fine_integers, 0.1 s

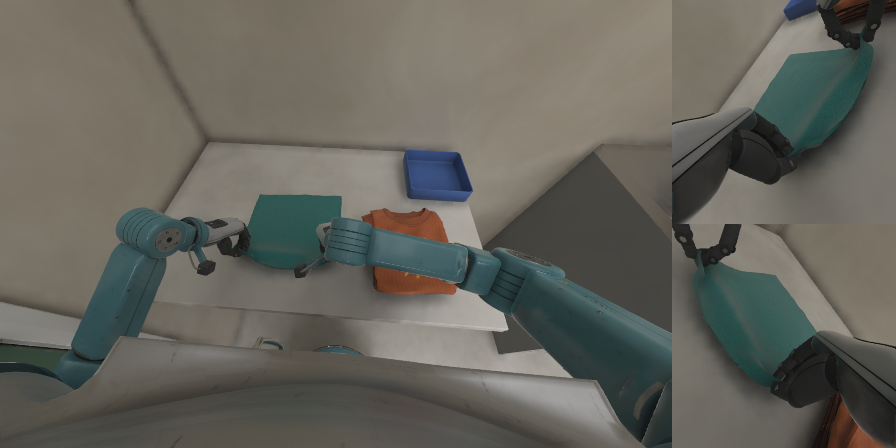R 368 43 886, -11 -3 -99, 93 34 -12, 1, tips 16 41 123, 21 57 125, 4 57 124. L 360 271 893, -10 4 -99, -94 33 10, 0, tips 16 -42 122, 21 -56 124, 5 -57 124. Base. Head 5 56. Camera 122 6 1402, 56 4 -83, 8 -100 0
36831,4304,88607,-17606,-25124,1410,102,1567,4137,12295,2063,5728,12486,401,5750,12421,36049,27057,89262,17832,-25124,-1312,0,1624,-4213,12239,2130,-5648,12414,458,-5669,12402,0,0,0,802,9799

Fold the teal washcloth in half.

35672,4282,89215,-17505,-24967,1948,0,1697,5479,11767,2011,4663,12086,419,5444,12297,34373,27049,90071,17754,-24788,-1866,0,1725,-5431,11730,2065,-4820,12106,476,-5388,12297,0,-2,0,787,9796
